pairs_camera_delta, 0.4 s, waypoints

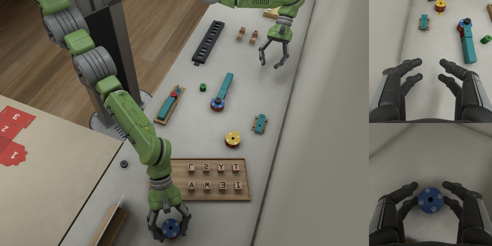R -38 316 805, 17 95 25, -97 21 -14, 48, tips 18 -32 147, 18 32 146, -18 33 146, -18 -33 147. L 345 -238 1105, -24 93 28, -93 -31 20, 35, tips 18 26 147, 18 -25 146, -18 -25 147, -18 25 146. Base. Camera 874, 0 -56 -83

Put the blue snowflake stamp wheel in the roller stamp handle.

R: position x=+0 y=-4 z=-3 thumb thumb_x=+0 thumb_y=+0 thumb_z=+1 index index_x=+0 index_y=+0 index_z=+0 middle middle_x=+0 middle_y=-6 middle_z=-1 ring ring_x=+0 ring_y=+8 ring_z=-2 | L: position x=-1 y=+0 z=-1 grip=-1 thumb thumb_x=+0 thumb_y=+0 thumb_z=+0 index index_x=+0 index_y=+0 index_z=+0 middle middle_x=+0 middle_y=+0 middle_z=+0 ring ring_x=+0 ring_y=+0 ring_z=+0 | base forward=+0 left=+0 turn_left=+0.0
